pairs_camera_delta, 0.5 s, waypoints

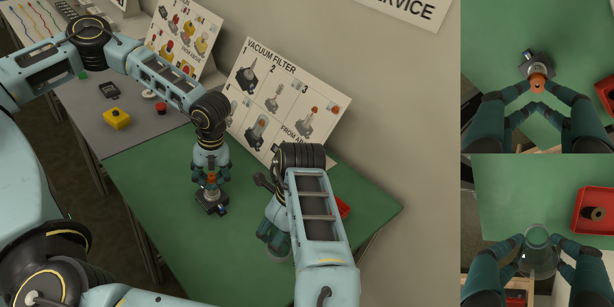R 107 170 696, -2 70 71, 73 -47 49, 38, tips 19 -26 130, 19 27 131, -19 27 131, -19 -26 130. L -47 69 852, -3 71 70, 100 -2 6, 17, tips 18 17 131, 19 -17 131, -19 -7 127, -19 4 127. Base. Camera 762, 2 -71 -71

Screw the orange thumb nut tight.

R: position x=+0 y=-21 z=-22 rotation rx=-0.2 ry=-9.0 rz=-8.8 grip=-15 thumb thumb_x=-1 thumb_y=+9 thumb_z=-2 index index_x=+1 index_y=-16 index_z=-5 middle middle_x=+1 middle_y=-14 middle_z=-4 ring ring_x=+1 ring_y=+14 ring_z=-4 | L: position x=-19 y=-10 z=+9 rotation rx=-2.0 ry=+56.1 rz=+55.2 grip=-15 thumb thumb_x=+0 thumb_y=-15 thumb_z=-6 index index_x=+0 index_y=+22 index_z=-10 middle middle_x=+0 middle_y=+10 middle_z=-5 ring ring_x=+0 ring_y=-10 ring_z=-5 | base forward=+0 left=+0 turn_left=+0.0
